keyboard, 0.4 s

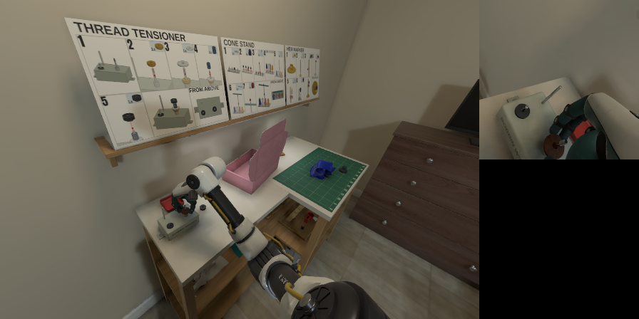R -170 524 478, 0 100 0, -97 0 23, 26, tips 15 25 124, 24 66 126, 6 65 125, -10 40 64, -21 39 57. Base. Head -48 28. Camera 601, 3 52 85, 100 -7 0

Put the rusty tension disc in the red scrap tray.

> r30 x15 thumb -1 -3 1 ring 0 0 -4 little 0 1 -3
